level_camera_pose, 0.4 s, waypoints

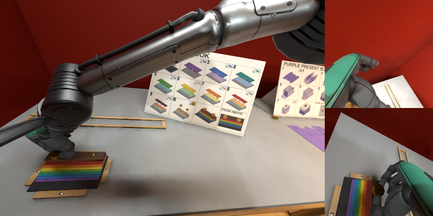R -220 281 155, 0 100 0, -95 0 30, 9, tips 17 30 106, 18 63 108, 6 45 63, -10 42 57, -22 41 51. L -335 -80 -134, 20 36 91, 98 -10 -18, 96, tips 15 12 123, 21 -106 124, 4 -106 125, -13 -107 122, -28 -104 102. Base. Head -20 14. Camera 306, 7 57 82, 99 -13 0
R445570289500600500405500530009t500500500i500500500m500500500r500500500l500500500 L416480217520536591598490482096t500500500i500500500m500500500r500500500l500500500 B500500500 E500500

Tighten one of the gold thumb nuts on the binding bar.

R445570288500600500450500587000t500504498i501494497r500501499l500501499 E501500
